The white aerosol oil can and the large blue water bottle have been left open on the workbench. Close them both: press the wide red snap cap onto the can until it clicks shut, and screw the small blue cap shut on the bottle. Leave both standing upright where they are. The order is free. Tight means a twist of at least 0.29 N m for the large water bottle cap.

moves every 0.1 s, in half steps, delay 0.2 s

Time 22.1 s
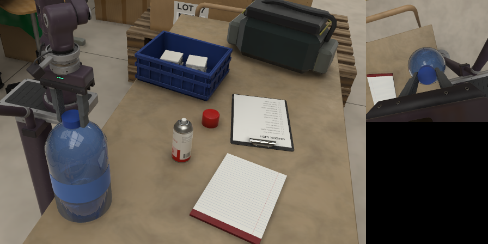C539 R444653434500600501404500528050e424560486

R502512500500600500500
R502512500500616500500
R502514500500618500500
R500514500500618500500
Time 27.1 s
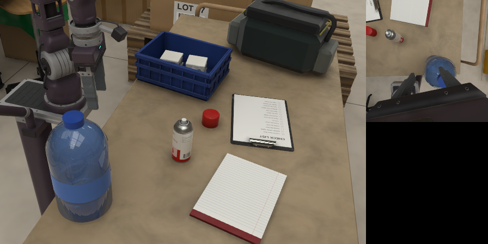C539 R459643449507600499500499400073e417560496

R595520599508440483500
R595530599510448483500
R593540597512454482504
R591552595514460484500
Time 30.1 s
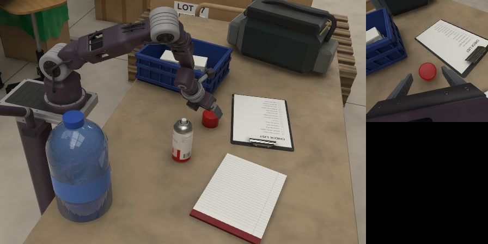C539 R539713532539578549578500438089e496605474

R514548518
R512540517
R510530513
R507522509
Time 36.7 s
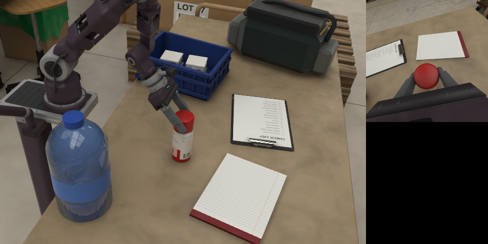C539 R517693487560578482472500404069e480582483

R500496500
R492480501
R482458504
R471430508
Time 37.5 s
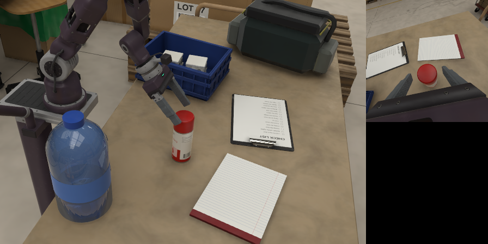C539 R512681488561578482472500404092e464570486

R483454508
R492478503
R498490500
hold
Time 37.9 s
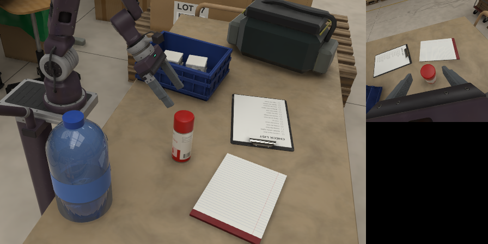C539 R506668490561578482472500404092e441562489

hold
hold
hold
hold
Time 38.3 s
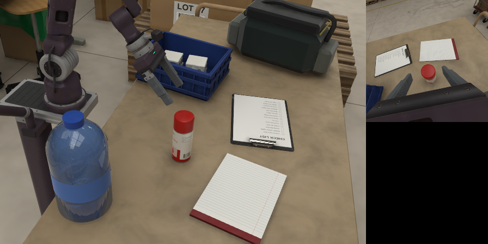C539 R506667490560578482472500404092e439561489

hold
hold
hold
hold
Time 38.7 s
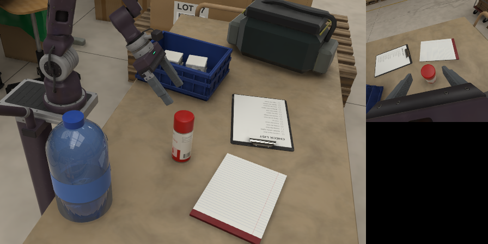C539 R506667490560578482472500404092e439561489

hold
hold
hold
hold
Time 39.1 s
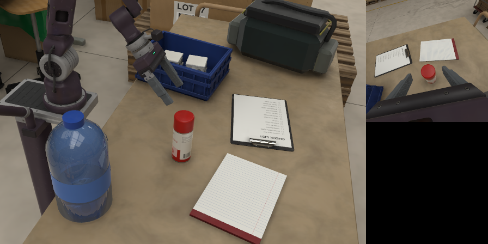C539 R506667490560578482472500404092e439561489

done
